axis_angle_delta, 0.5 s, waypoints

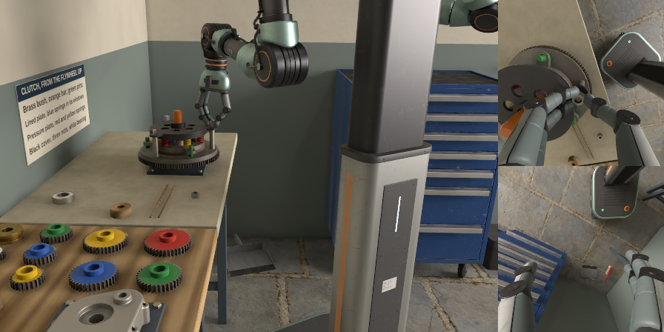R 301 -339 227, 0 0 -100, 0 100 0, 126, tips 0 -75 146, 12 74 147, -12 74 147. L 325 242 140, 5 5 -100, -81 -58 -7, 5, tips 0 11 144, 12 -11 146, -12 -13 146. Base. Camera -878 785 455, 83 -46 -32, -48 -88 1

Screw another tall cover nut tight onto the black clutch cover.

right position: 0.1 0.0 0.0; rotation: 0.14 0.99 -0.06 0.2; thumb: 0.0 0.0 0.0; index: 0.0 0.0 0.0; middle: 0.0 0.0 0.0
left position: 0.0 0.4 0.0; rotation: 0.00 0.00 -1.00 67.3; gripper: 0.0; thumb: 0.0 -1.2 -0.6; index: 0.0 1.1 -0.4; middle: 0.0 1.2 -0.5
base: 0.0 0.0 0.0
